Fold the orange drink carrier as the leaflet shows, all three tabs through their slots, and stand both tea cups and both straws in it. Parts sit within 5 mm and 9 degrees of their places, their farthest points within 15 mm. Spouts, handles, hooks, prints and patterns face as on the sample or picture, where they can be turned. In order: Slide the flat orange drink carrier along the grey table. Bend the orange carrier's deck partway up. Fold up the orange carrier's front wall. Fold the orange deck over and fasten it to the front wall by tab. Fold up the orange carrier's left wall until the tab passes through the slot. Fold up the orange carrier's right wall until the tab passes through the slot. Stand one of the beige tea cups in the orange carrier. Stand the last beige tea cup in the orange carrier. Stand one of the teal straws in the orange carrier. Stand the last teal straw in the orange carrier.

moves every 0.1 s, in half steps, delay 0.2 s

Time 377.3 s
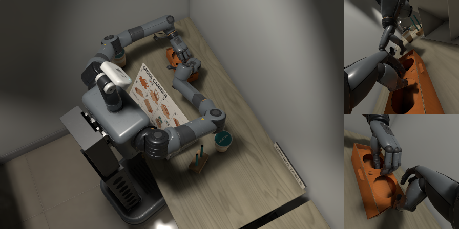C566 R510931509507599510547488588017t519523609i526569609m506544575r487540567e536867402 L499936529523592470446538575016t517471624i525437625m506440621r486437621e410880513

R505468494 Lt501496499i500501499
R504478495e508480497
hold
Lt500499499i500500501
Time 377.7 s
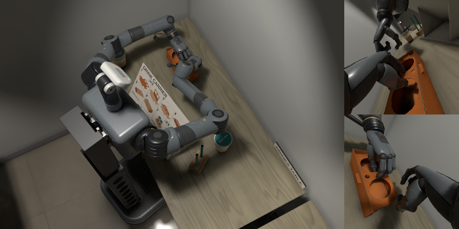C566 R511924507507599510547488588017t517523608i526569609m506544575r487540567e538863400 L499936529523592470446538575015t517470624i525437625m506440621r486437621e410880513

Lt501498499
Lt501497498
Lt501496498
Lt501495498i500499499
Ri500501501 Lt501494499i500497499
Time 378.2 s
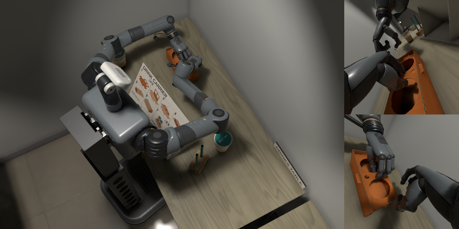C566 R511923507507599510547488588017t517523608i526569609m506544575r487540567e539861399 L499936529523592470446538575015t517470623i525437625m506440621r486437621e410880513

Rt500497505i500506507m500500506r500499502
Rt499486513i501518515m500509527r500500518 Lt500499501i500501500
Rt500476515i502529514m500534545r499515542 Lt500500502
Rt500471509i502528506m500556540r497547551
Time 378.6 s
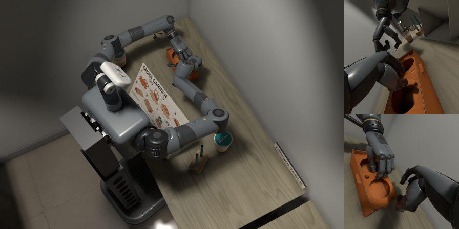C566 R511923507507599510547488588021t517521611i526574614m506543579r487539569e539861399 L499936529523592470446538575015t517469623i525435624m506440622r486437621e410880513

Rt500478502m500549521r495560535 Lt500498501
Ri501507499m500529505r496547512 Lt501497500
Rt500495499m500514500 Lt501495498
Rr499512498
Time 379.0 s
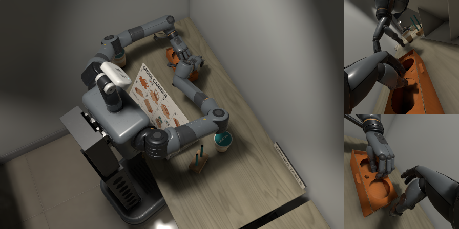C566 R511923507507599510547488588089t517492623i529604624m506593625r485579622e539861399 L499936529523592470446538575015t517471625i525437625m506440621r486437621e410880513

hold
R504494501500498503500 L501508498t500500499m500499501
R508476499500496506500 L500498500t500500501m500500501
R515456495502496507500 L500484503t500501501i500499500m500501500
